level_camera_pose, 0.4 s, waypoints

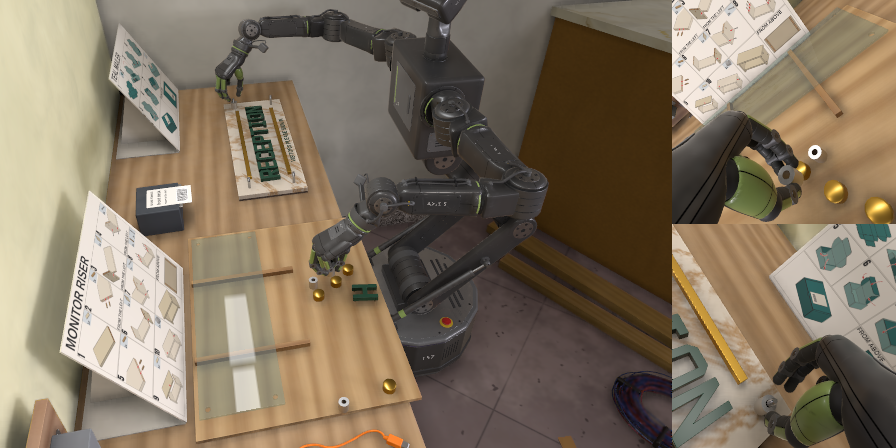R -340 915 1747, 2 100 -1, -75 1 -66, 29, tips 15 25 125, 23 69 126, 6 69 125, -10 40 66, -21 39 60. L -2 894 898, 0 100 0, 98 0 21, 12, tips 14 -30 124, 24 -58 126, 6 -58 125, -10 -43 56, -22 -42 51. Base. Camera 984, 1 65 76, 100 -1 0
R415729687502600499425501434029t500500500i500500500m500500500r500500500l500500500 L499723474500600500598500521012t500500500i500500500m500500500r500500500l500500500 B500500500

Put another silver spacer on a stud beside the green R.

Rt500499500 L487723496500600500598500521001t502485495i498509497m500504498
